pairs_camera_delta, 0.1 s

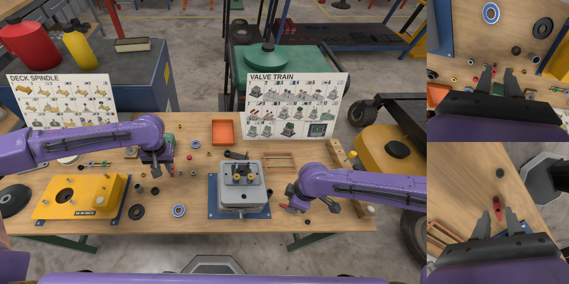R 280 226 674, 1 60 80, -44 72 -54, 35. L -174 94 660, 0 60 80, -100 5 -4, 28. Base. Camera 717, 0 -60 -80

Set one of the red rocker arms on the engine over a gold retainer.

R: position x=+0 y=+13 z=+18 rotation rx=+0.1 ry=+0.0 rz=+0.0 | L: position x=+0 y=+0 z=+0 | base forward=+0 left=+0 turn_left=+0.0
